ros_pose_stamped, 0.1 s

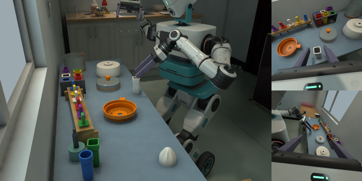R 218 -306 338, 64 64 -42, 74 -67 11, 128. L 438 26 119, 57 -45 -69, -61 -79 0, 63. Base. Camera 1187 855 546, -60 -68 -43, -75 66 0
right_pose: {position: {x: 0.2175, y: -0.3062, z: 0.3379}, orientation: {x: -0.759, y: -0.369, z: -0.508, w: 0.175}}
right_gripper: {position: 0.1280}
left_pose: {position: {x: 0.4377, y: 0.0259, z: 0.1193}, orientation: {x: 0.870, y: -0.298, z: 0.372, w: 0.128}}
left_gripper: {position: 0.0629}
base: {forward: 0.0000, left: 0.0000, turn_left: 0.000}

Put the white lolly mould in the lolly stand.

right_pose: {position: {x: 0.2176, y: -0.3061, z: 0.3379}, orientation: {x: -0.759, y: -0.369, z: -0.508, w: 0.175}}
left_pose: {position: {x: 0.4394, y: 0.0253, z: 0.1158}, orientation: {x: 0.870, y: -0.299, z: 0.371, w: 0.129}}
